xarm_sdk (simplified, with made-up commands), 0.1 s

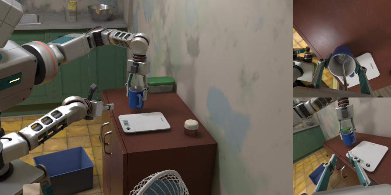R 504 283 120, -15 92 -35, 99 16 0, 46. L 522 519 91, 0 -8 -100, 100 4 0, 77. Camera 1357 -842 796, -45 79 -41, 86 51 4
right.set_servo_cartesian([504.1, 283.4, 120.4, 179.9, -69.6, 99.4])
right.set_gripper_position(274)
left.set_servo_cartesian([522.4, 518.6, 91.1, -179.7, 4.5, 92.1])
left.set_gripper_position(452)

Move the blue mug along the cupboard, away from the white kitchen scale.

right.set_servo_cartesian([503.8, 283.2, 120.8, 179.9, -69.6, 99.4])
left.set_servo_cartesian([545.6, 542.5, 92.6, -179.9, 4.7, 109.3])
left.set_gripper_position(395)
